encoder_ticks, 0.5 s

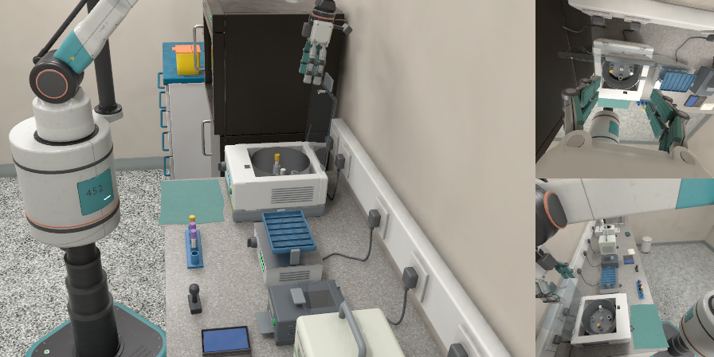R joints -40 42 96 -3 99 1, 597 458 1340, -8 -14 -99, 63 -78 6, 90. Torso joints 318. Camera 1344 -856 1863, -48 72 -51, 82 57 4
1592,2527,3144,2010,3170,2061,90,318

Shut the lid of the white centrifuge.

1599,2614,3075,2039,3169,1985,90,318
